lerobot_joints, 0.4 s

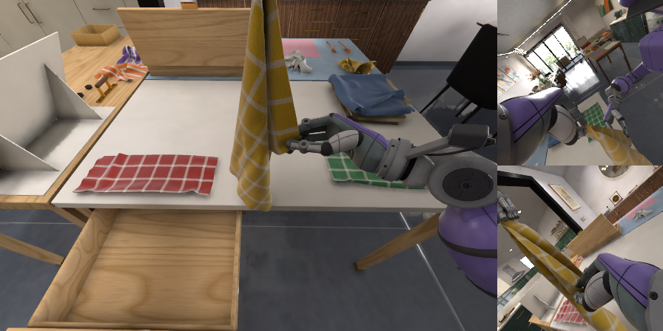R joints 32 46 -3 135 86 -42 57, 419 -74 1027, -9 98 -18, 100 9 0, 0, tips 15 43 121, 20 56 124, 4 55 123, -12 54 121. L joints 143 25 -66 77 123 -84 -23, 472 -14 1258, 3 -14 -99, -3 99 -14, 0, tips 16 -43 122, 22 -56 126, 4 -54 124, -13 -51 122. Torso joints 376. Base. Head 0 50. Camera 180 0 1251, 64 0 -77, 0 -100 0
{"right_j1.pos": 32.2, "right_j2.pos": 45.9, "right_j3.pos": -3.0, "right_j4.pos": 134.7, "right_j5.pos": 86.3, "right_j6.pos": -42.0, "right_j7.pos": 56.7, "right_grip.pos": 0, "right_thumb_x.pos": 15.2, "right_thumb_y.pos": 43.1, "right_thumb_z.pos": 121.5, "right_index_x.pos": 20.4, "right_index_y.pos": 55.7, "right_index_z.pos": 124.2, "right_middle_x.pos": 3.9, "right_middle_y.pos": 55.2, "right_middle_z.pos": 123.3, "right_ring_x.pos": -12.1, "right_ring_y.pos": 54.2, "right_ring_z.pos": 121.3, "left_j1.pos": 142.9, "left_j2.pos": 25.4, "left_j3.pos": -66.4, "left_j4.pos": 76.8, "left_j5.pos": 123.4, "left_j6.pos": -84.2, "left_j7.pos": -22.7, "left_grip.pos": 0, "left_thumb_x.pos": 16.0, "left_thumb_y.pos": -43.3, "left_thumb_z.pos": 122.2, "left_index_x.pos": 21.5, "left_index_y.pos": -56.4, "left_index_z.pos": 125.7, "left_middle_x.pos": 4.1, "left_middle_y.pos": -53.7, "left_middle_z.pos": 123.9, "left_ring_x.pos": -12.6, "left_ring_y.pos": -50.7, "left_ring_z.pos": 121.8, "t1.pos": 376.5, "forward.pos": 0.0, "left.pos": 0.0, "turn_left.pos": 0.0, "pan.pos": -0.1, "tilt.pos": 50.0}

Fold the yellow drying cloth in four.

{"right_j1.pos": 32.3, "right_j2.pos": 45.9, "right_j3.pos": -3.0, "right_j4.pos": 134.7, "right_j5.pos": 86.3, "right_j6.pos": -42.1, "right_j7.pos": 56.8, "right_grip.pos": 0, "right_thumb_x.pos": 17.3, "right_thumb_y.pos": 53.8, "right_thumb_z.pos": 116.9, "right_index_x.pos": 20.4, "right_index_y.pos": 46.7, "right_index_z.pos": 121.2, "right_middle_x.pos": 3.9, "right_middle_y.pos": 53.9, "right_middle_z.pos": 123.2, "right_ring_x.pos": -12.1, "right_ring_y.pos": 53.6, "right_ring_z.pos": 121.3, "left_j1.pos": 142.9, "left_j2.pos": 25.4, "left_j3.pos": -66.4, "left_j4.pos": 76.8, "left_j5.pos": 123.4, "left_j6.pos": -84.2, "left_j7.pos": -22.7, "left_grip.pos": 0, "left_thumb_x.pos": 17.2, "left_thumb_y.pos": -57.0, "left_thumb_z.pos": 116.3, "left_index_x.pos": 20.4, "left_index_y.pos": -44.7, "left_index_z.pos": 121.2, "left_middle_x.pos": 4.3, "left_middle_y.pos": -50.4, "left_middle_z.pos": 122.3, "left_ring_x.pos": -12.6, "left_ring_y.pos": -50.7, "left_ring_z.pos": 121.8, "t1.pos": 376.5, "forward.pos": 0.0, "left.pos": 0.0, "turn_left.pos": 0.0, "pan.pos": 0.0, "tilt.pos": 49.8}
